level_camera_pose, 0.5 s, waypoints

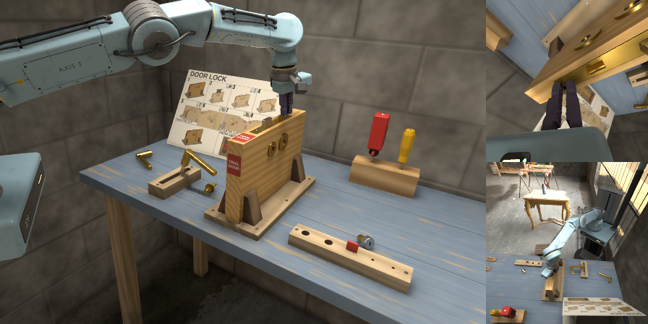R 127 243 868, 14 99 8, -84 16 -52, 7. Base. Camera 486, 2 42 91, 100 -5 0
R532561467514599508416516448007 B500500500

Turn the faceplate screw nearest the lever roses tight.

R532561468514599508412509546000
